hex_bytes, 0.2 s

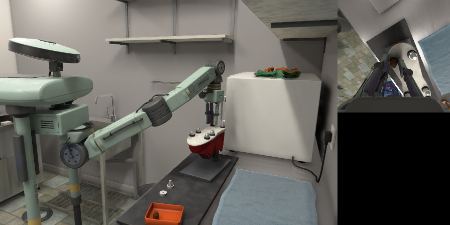R 208 287 1178, 0 100 0, 57 0 -82, 24. Base. Camera 1406, 0 21 98, 100 0 0

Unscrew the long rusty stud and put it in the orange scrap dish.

8008008007FF802B51CD0800800800
